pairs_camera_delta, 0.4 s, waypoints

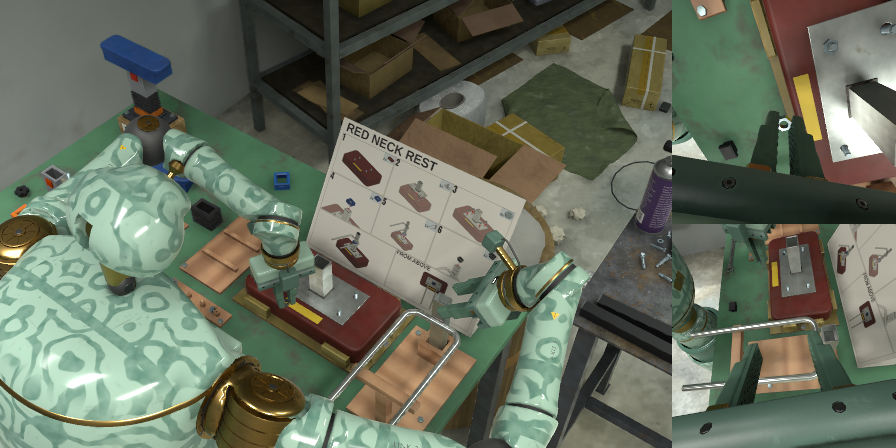R 193 125 1317, -61 20 77, 54 -61 58, 47. L -96 143 1530, 2 70 72, 92 -29 26, 12. Base. Camera 1298, -2 -70 -72

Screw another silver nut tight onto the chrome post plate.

R: position x=+0 y=+0 z=+0 rotation rx=+0.0 ry=-0.1 rz=+0.1 | L: position x=+84 y=+16 z=-22 rotation rx=-0.2 ry=-9.2 rz=-10.0 grip=-12 | base forward=+0 left=+0 turn_left=+0.0
